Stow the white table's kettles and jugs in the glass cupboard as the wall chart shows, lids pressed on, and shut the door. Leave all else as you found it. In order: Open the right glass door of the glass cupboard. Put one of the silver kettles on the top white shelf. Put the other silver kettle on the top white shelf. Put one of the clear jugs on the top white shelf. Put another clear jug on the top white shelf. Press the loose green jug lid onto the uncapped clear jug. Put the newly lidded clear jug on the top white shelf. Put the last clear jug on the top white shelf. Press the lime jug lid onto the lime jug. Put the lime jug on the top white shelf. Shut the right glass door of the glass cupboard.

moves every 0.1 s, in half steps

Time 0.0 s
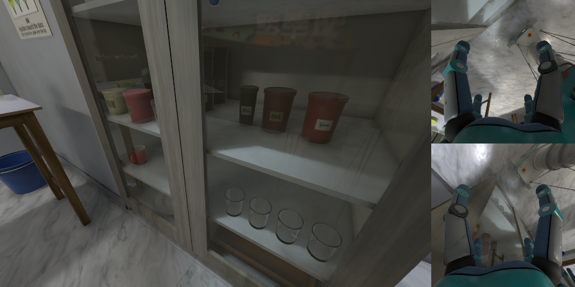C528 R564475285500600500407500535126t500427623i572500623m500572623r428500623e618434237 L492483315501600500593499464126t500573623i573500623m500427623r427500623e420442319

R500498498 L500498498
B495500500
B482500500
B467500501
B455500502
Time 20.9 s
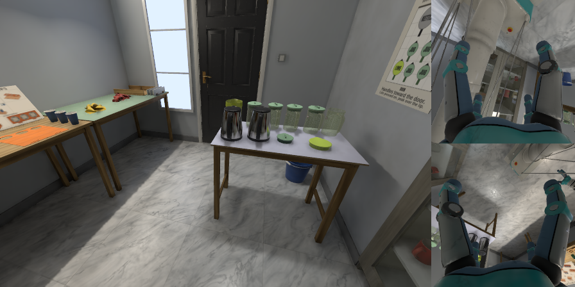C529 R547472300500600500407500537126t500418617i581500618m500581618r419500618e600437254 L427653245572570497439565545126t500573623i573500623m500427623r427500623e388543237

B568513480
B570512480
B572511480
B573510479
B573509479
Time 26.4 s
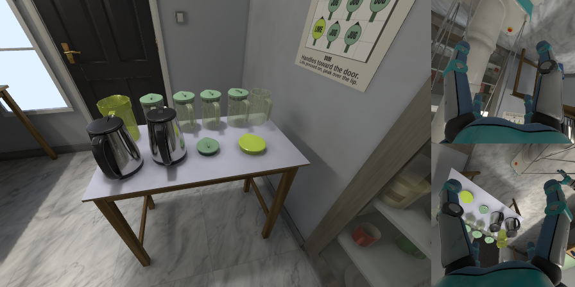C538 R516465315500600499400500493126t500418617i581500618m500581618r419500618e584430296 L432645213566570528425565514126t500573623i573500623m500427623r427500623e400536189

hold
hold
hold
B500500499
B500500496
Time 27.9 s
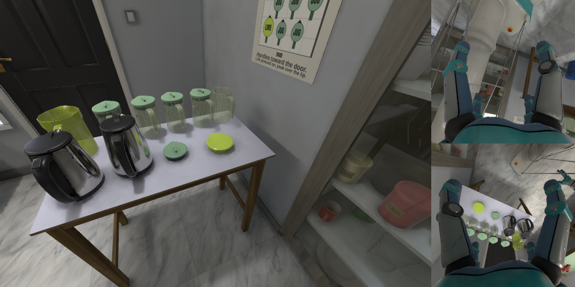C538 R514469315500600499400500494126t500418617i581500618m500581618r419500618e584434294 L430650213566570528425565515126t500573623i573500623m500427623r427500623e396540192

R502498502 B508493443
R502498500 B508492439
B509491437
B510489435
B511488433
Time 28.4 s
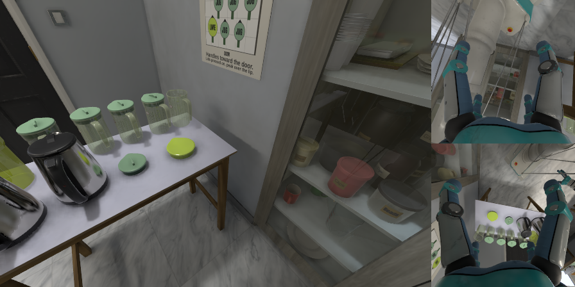C538 R514466314500600500400500495126t500418617i581500618m500581618r419500618e582431294 L428647214566570527426565515126t500573623i573500623m500427623r427500623e395538190

L502498502 B512487430
R502498500 B512486427
B513484429
B513482431
B512481431
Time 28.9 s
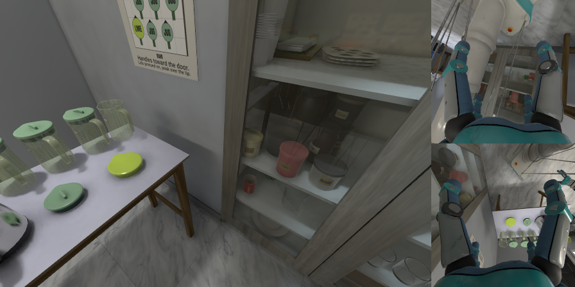C536 R510464314500600499400500496126t500418617i581500618m500581618r419500618e578430293 L423645215567570526426565516126t500573623i573500623m500427623r427500623e390536192

B511480430
B511477431
B512475433
B511474432
B510473430
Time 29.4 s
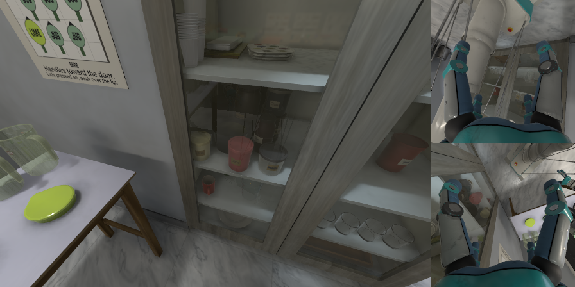C538 R516471314500600499400500495126t500418617i581500618m500581618r419500618e583436293 L429651214567570526426565516126t500573623i573500623m500427623r427500623e396542190

B510471431
B510469436
B509467437
B508466437
B507464439
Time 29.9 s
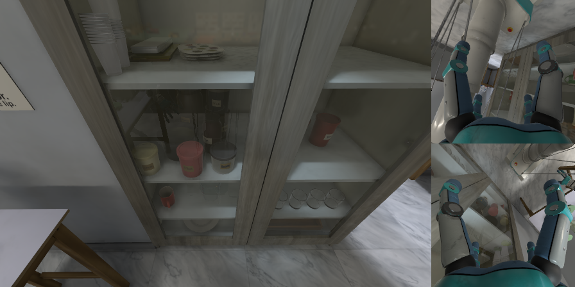C539 R517466313500600499400500495126t500418617i581500618m500581618r419500618e584431292 L430647213567570526426565516126t500573623i573500623m500427623r427500623e397538189

B507462444
L502498500 B507460447
B506458449
B506457452
B508455458
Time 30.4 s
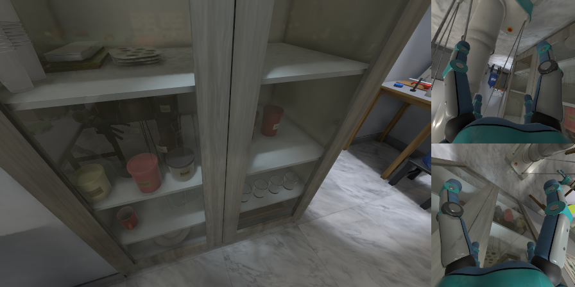C538 R511468311500600499400500495126t500418617i581500618m500581618r419500618e579433290 L426649210566570527426565515126t500573623i573500623m500427623r427500623e392540186

B510453463
B510452466
L500496500 B511452470
B512451476
L500498498 B511450481
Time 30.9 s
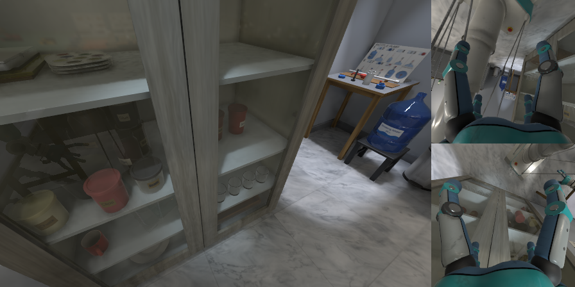C538 R513463314500600499400500494126t500418617i581500618m500581618r419500618e581428294 L428644213566570527425565515126t500573623i573500623m500427623r427500623e395535189

B509450485
R500498500 B508449491
B508448498
B507447504
B505447508
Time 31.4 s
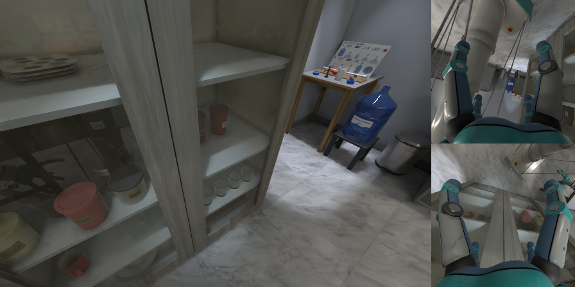C538 R513464309500600499400500493126t500418617i581500618m500581618r419500618e581429290 L430645207566570528425565514126t500573623i573500623m500427623r427500623e397536183

L500498496
hold
hold
hold
hold
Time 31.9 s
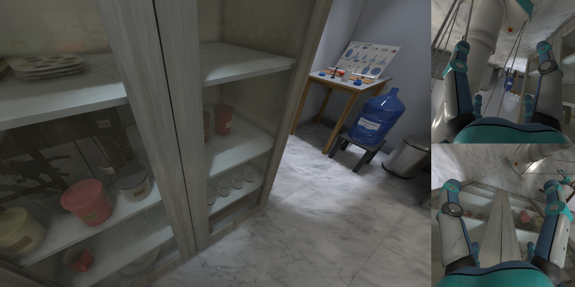C538 R513464309500600499400500493126t500418617i581500618m500581618r419500618e581429290 L430645207566570528425565514126t500573623i573500623m500427623r427500623e397536183

L500498502
hold
hold
hold
hold
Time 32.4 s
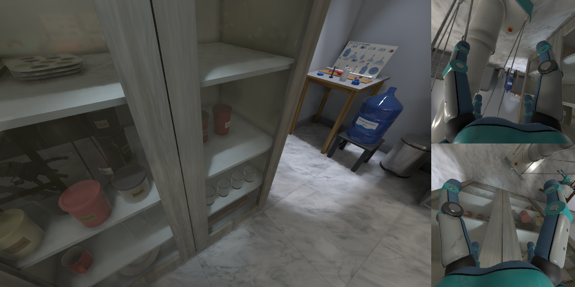C538 R513464309500600499400500493126t500418617i581500618m500581618r419500618e581429290 L430645207566570528425565514126t500573623i573500623m500427623r427500623e397536182

B500500500
E504491
E512467
R494498494500498500500 L498498488 E524434
L498498496500498500500 E535401
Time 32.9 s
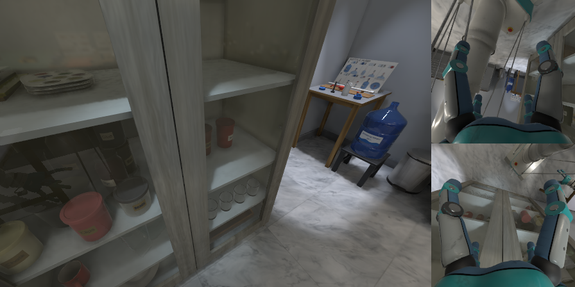C534 R515466308500600499400500495126t500418617i581500618m500581618r419500618e582431287 L429647208567570526426565516126t500573623i573500623m500427623r427500623e396537184

E544377
R502496496 L500498500500500500500 E548367
R504496496 E546372
L500498502 E539392
R502498500 E527425
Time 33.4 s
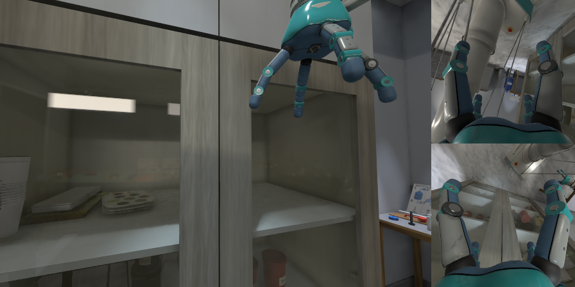C497 R532483306500600499402500518126t500418617i581500618m500581618r419500618e593448270 L425664228571570510431565532126t500573623i573500623m500427623r427500623e388554213

R502498498
hold
hold
hold
hold
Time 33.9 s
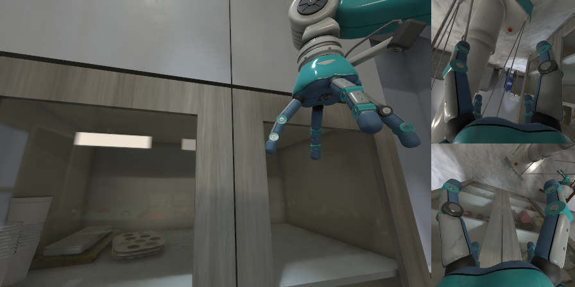C485 R543489306500600499403500525126t500418617i581500618m500581618r419500618e602455266 L431670236571570506433565537126t500573623i573500623m500427623r427500623e393561223

hold
hold
R500498500502502500500
R500496508506504500500
R504494522514506500500
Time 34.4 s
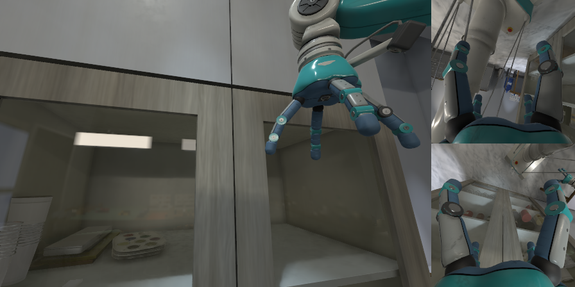C486 R535490310500600501403499525126t500418617i581500618m500581618r419500618e594455270 L424671238571570506433565536126t500573623i573500623m500427623r427500623e385561225

R505490540524510500500
R509484556536514498500
R515474572546516499500e506482486
R519462582556514501500e510478482
R523444590564514501500e512480482
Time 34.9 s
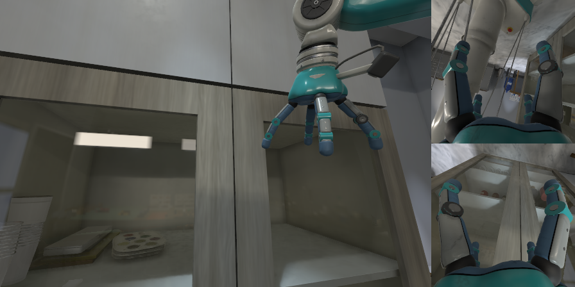C486 R538486325502595530406491534126t500418617i581500618m500581618r419500618e595451267 L424671238571570506433565536126t500573623i573500623m500427623r427500623e385561225

R525426594570510499500e510480482
R525406590574506497500e510478478
R521390580576500495500e512478476
R517376566578494493500e514480476
R509370550576488491500e514480476
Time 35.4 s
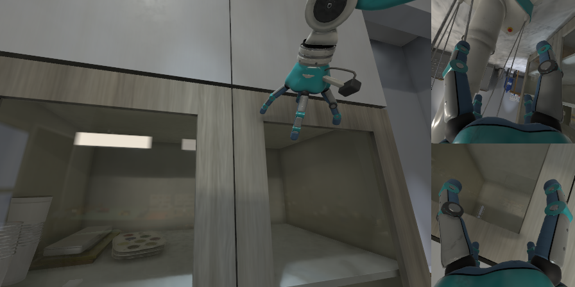C486 R544458352506550586407471523126t500418617i581500618m500581618r419500618e598446262 L423671238571570506433565536126t500573623i573500623m500427623r427500623e385561225

R502370532570484487500e512482476
R492378516564482483500e510482476
R486388500558480481500e510484478
R480402488550478479500e512486478
R478420482542478479500e510490482
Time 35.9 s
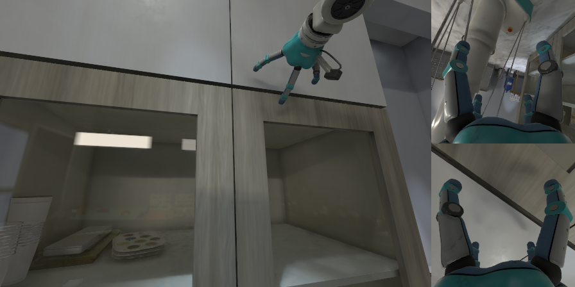C486 R542426356492496600402481491126t500418617i581500618m500581618r419500618e601441255 L423671238571570506433565536126t500573623i573500623m500427623r427500623e385561225

R478438480534480480500e508492484
R480454482526484482500e506492488
R484468484520490486500e504494492
R488478488512494490500
R494488494506496496500
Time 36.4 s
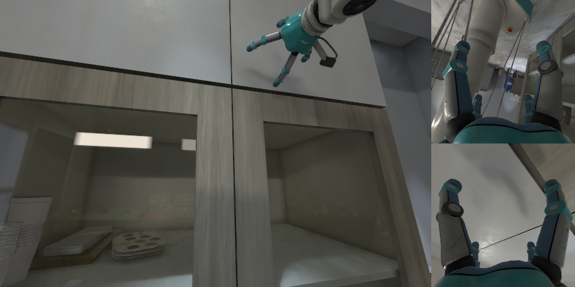C485 R545415348478477595403500477126t500418617i581500618m500581618r419500618e610439248 L431671236571570506433565537126t500573623i573500623m500427623r427500623e393561223

hold
R502498500500500500500
hold
R500498498
Re504510506
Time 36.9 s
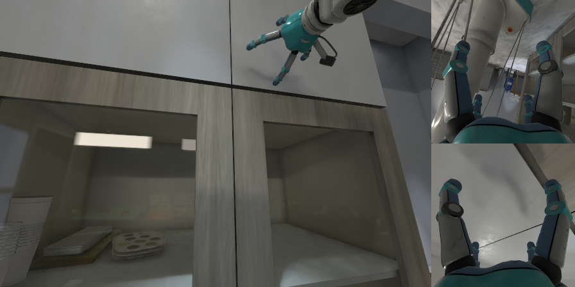C486 R536414352476476594403500476126t500418617i581500618m500581618r419500618e602439252 L424671238571570506433565536126t500573623i573500623m500427623r427500623e385561225

Re510530520
R500498500e514546530
Re512554536
Re508554536
Re504556536
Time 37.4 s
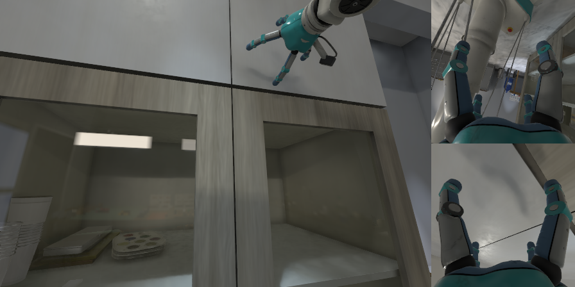C486 R536414352476476594403500476126t500418617i581500618m500581618r419500618e604450260 L423671238571570506433565536126t500573623i573500623m500427623r427500623e385561225

R498496498e498558538
Re494560538
R500496500502500500500e488560538
R500496498e482562538
Re476562538
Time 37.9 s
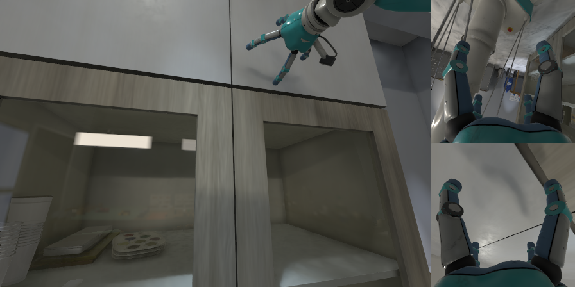C486 R536414352476476594403500476126t500418617i581500618m500581618r419500618e602466270 L424671238571570506433565536126t500573623i573500623m500427623r427500623e385561225

Re472560536
Re464560536
Re458560533
Re452558531
R500496498e444552529
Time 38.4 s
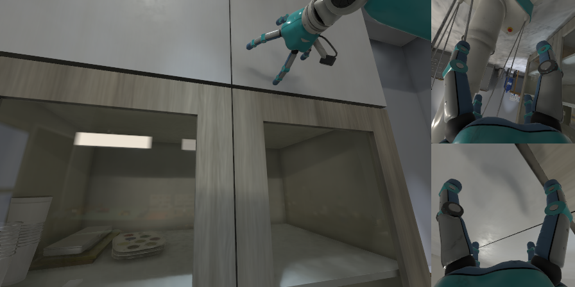C486 R536414352476476594403500475126t500418617i581500618m500581618r419500618e592481279 L423671238571570506433565536126t500573623i573500623m500427623r427500623e385561225

R500496498e462534518
R500498500500502500500
R500496498
hold
hold
R500496500
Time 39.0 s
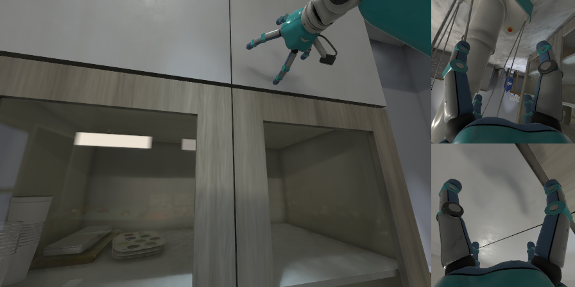C485 R545414348477476594403500477126t500418617i581500618m500581618r419500618e595485277 L431670236571570506433565537126t500573623i573500623m500427623r427500623e392561223

R504494502
R506494504502500500500
R506494506
R502496508
R498496510
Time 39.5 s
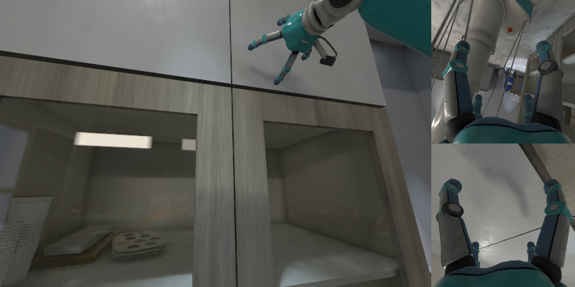C486 R538413353477475594403500476126t500418617i581500618m500581618r419500618e587485281 L423670238571570506433565536126t500573623i573500623m500427623r427500623e384561225

R496498510
R496498508
R498496508
R498496510
R498498510
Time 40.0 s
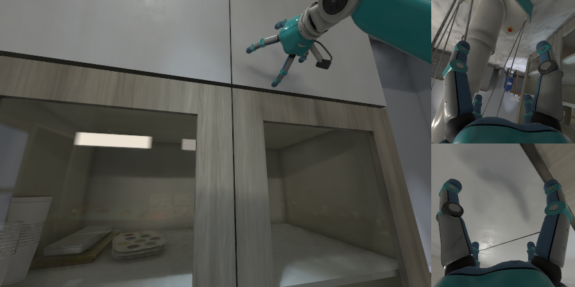C486 R537413356477475594403500476126t500418617i581500618m500581618r419500618e586484281 L424670238571570506433565536126t500573623i573500623m500427623r427500623e384561225

R496498508
R498498510
R498498510
R496498508
R496496508
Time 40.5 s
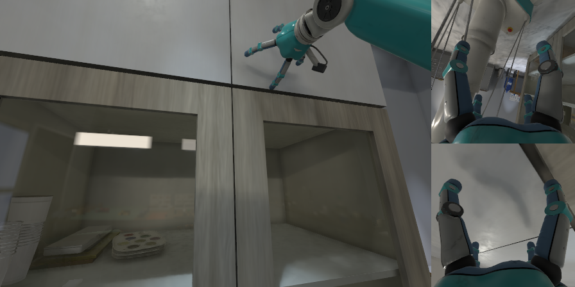C486 R536413359477475594403500476126t500418617i581500618m500581618r419500618e585483282 L424670238571570506433565536126t500573623i573500623m500427623r427500623e384561225

R498496510
R498496510
R498498510
R496498508
R496496508
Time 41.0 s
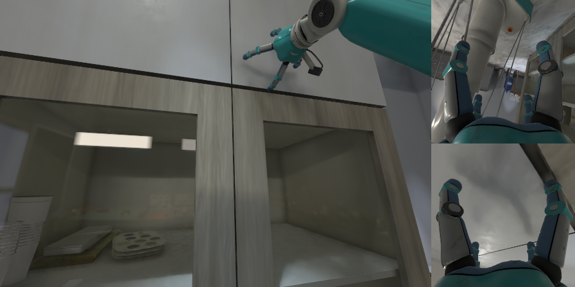C486 R535413362476475594403500476126t500418617i582500618m500581618r419500618e583482282 L423670238571570506433565536126t500573623i573500623m500427623r427500623e384561225

R498496510
R496498512
R496498512i497500502
R496498510i496500502
R498496508
